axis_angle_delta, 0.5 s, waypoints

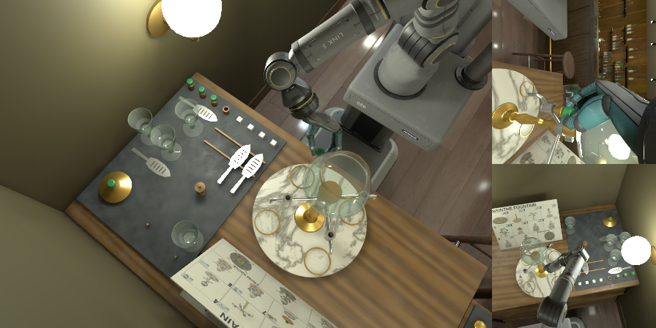R 434 -45 292, 47 34 -81, -50 86 7, 14, tips 14 23 105, 19 50 105, 5 48 105. Base. Camera 779 0 1044, -27 -21 -94, -60 80 0

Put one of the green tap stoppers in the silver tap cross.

position: -0.1 -0.1 -0.4; rotation: 0.97 0.23 0.02 0.9; gripper: 0.0; thumb: -0.1 1.1 -0.3; index: -0.1 -0.7 -0.2; middle: 0.0 -0.4 -0.2
base: 0.0 0.0 0.0
